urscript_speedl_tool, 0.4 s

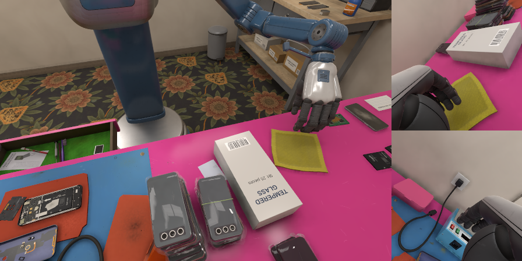R -399 304 161, 2 100 -9, 28 -9 -96, 136, tips 21 -16 175, 30 148 177, 6 149 178, -18 150 173, -40 147 146. L 363 495 498, -2 100 -4, 18 4 98, 68, tips 21 -22 176, 30 -112 178, 6 -112 178, -18 -113 173, -39 -116 155. Camera 1327, -1 75 67, 100 1 0

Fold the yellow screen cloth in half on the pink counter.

speedl(in_tool([-0.032, -0.008, 0.000, -0.03, 0.01, 0.00]), a=5) # right
rq_move(0) # right
set_thumb([0.000, 0.000, 0.000]) # right
set_index([0.000, 0.000, 0.000]) # right
set_middle([0.000, 0.000, 0.000]) # right
set_ring([0.000, 0.000, 0.000]) # right
set_little([0.000, 0.000, 0.000]) # right
speedl(in_tool([-0.007, -0.016, 0.033, 0.00, 0.00, 0.00]), a=5) # left
rq_move(126) # left
set_thumb([0.000, 0.000, 0.000]) # left
set_index([0.000, 0.000, 0.000]) # left
set_middle([0.000, 0.000, 0.000]) # left
set_ring([0.000, 0.000, 0.000]) # left
set_little([0.000, 0.000, 0.000]) # left
